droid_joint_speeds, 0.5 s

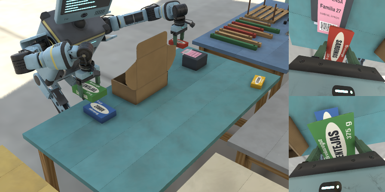R joints 150 47 -97 87 106 -102 41, 566 -300 140, -1 0 -100, 0 -100 0, 95. L joints 143 58 -86 80 96 -109 24, 563 428 138, 0 1 -100, 0 -100 -1, 58. Torso joints 249. Base. Camera 1654 -1156 990, -55 63 -54, 76 65 -1

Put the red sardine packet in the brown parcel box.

[-0.03, -0.14, 0.03, -0.02, 0.01, 0.02, 0.12, 0.23, 0.00, 0.00, 0.00, -0.01, 0.00, 0.00, -0.01, 0.57, 0.000, 0.000, 0.000, 0.000]
